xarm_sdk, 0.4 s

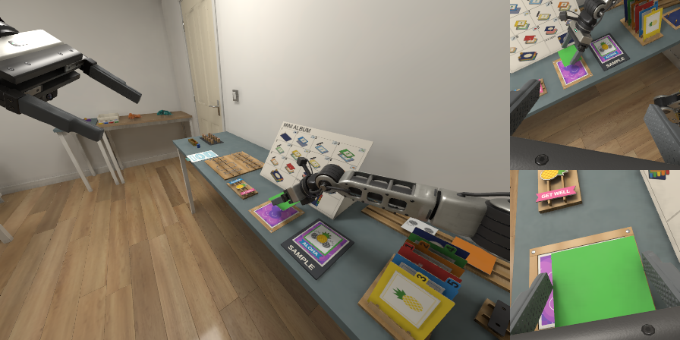R 622 -182 870, 62 35 -71, 49 -87 0, 95. L 440 178 1204, 13 -78 -61, -95 8 -31, 110. Base. Camera 131 -11 1245, 88 -10 -46, -12 -99 0
right.set_servo_cartesian([622.4, -181.6, 870.4, -179.9, -45.1, 29.2])
right.set_gripper_position(737)
left.set_servo_cartesian([440.4, 177.6, 1204.3, -153.1, -46.6, -115.1])
left.set_gripper_position(850)
base.move(0.0, 0.0, 0.0)

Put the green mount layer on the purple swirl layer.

right.set_servo_cartesian([632.6, -180.0, 846.0, -180.2, -45.2, 29.3])
right.set_gripper_position(714)
left.set_servo_cartesian([440.1, 177.6, 1204.5, -153.1, -46.6, -115.2])
base.move(-0.1, 0.0, 0.0)
